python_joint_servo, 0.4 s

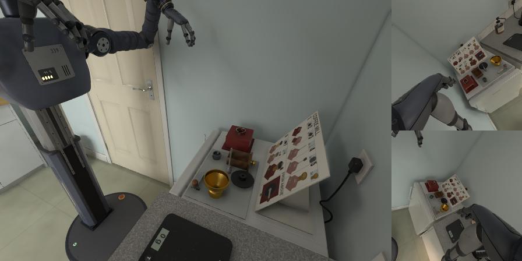R joints 117 47 -68 125 -78 87 -129, 372 -94 566, 0 0 -100, 82 57 0, 96, tips 15 -12 123, 21 106 124, 4 106 125, -13 107 122, -28 104 102. L joints -14 83 59 122 90 -99 26, 376 424 513, 0 0 -100, -100 0 0, 96, tips 15 12 123, 21 -106 124, 4 -106 125, -13 -107 122, -28 -104 102. Torso joints 876. Base. Camera 854 -354 626, -38 75 -54, 89 45 0
right.servo_j([2.048, 0.818, -1.191, 2.188, -1.360, 1.520, -2.260])
right.gripper.move(0.096)
right.move_thumb(0.015, -0.012, 0.123)
right.move_index(0.021, 0.106, 0.124)
right.move_middle(0.004, 0.106, 0.125)
right.move_ring(-0.013, 0.107, 0.122)
right.move_little(-0.028, 0.104, 0.102)
left.servo_j([-0.249, 1.441, 1.032, 2.131, 1.572, -1.726, 0.453])
left.gripper.move(0.096)
left.move_thumb(0.015, 0.012, 0.123)
left.move_index(0.021, -0.106, 0.124)
left.move_middle(0.004, -0.106, 0.125)
left.move_ring(-0.013, -0.107, 0.122)
left.move_little(-0.028, -0.104, 0.102)
torso.move(0.876)
base.move(0.000, 0.000, 0.000)

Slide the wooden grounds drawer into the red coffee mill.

right.servo_j([2.030, 0.818, -1.202, 2.166, -1.374, 1.513, -2.285])
left.servo_j([-0.264, 1.468, 1.007, 2.113, 1.568, -1.692, 0.457])
base.move(0.034, 0.000, -0.032)
